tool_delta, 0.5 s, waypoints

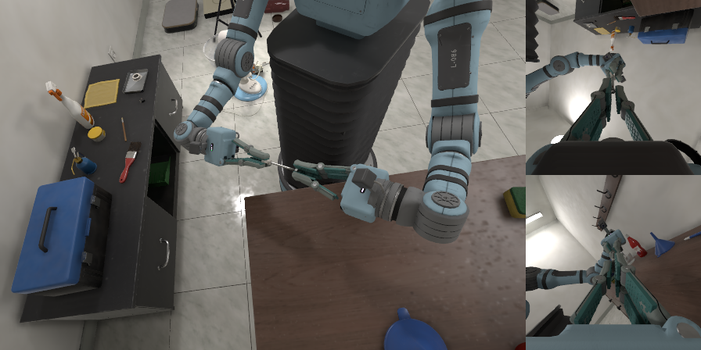R -68 496 303, 84 -22 -50, -23 68 -70, 4. L 18 471 250, -84 23 50, -46 19 -87, 6. Camera 661, -11 88 47, 99 13 0

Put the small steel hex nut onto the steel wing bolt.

R500500501500500500496 L501501501500500471499
